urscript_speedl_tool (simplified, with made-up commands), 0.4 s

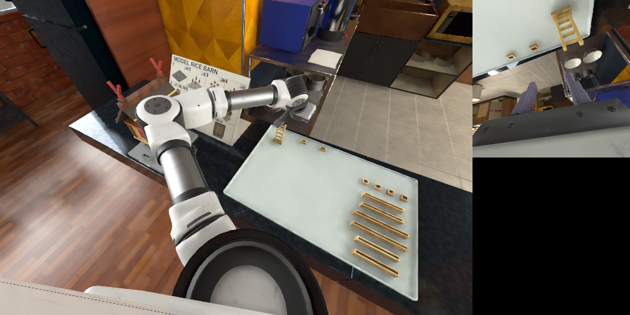R 249 472 577, 38 78 49, -78 -1 62, 56. Base. Head 8 52. Camera 650, 0 79 62, 100 0 0

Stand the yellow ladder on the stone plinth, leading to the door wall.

speedl(in_tool([0.000, 0.000, 0.000, 0.00, 0.00, 0.00]), a=5)
rq_move(125)
set_base([-0.094, -0.091, 0.298])
set_head([0.00, 0.00])
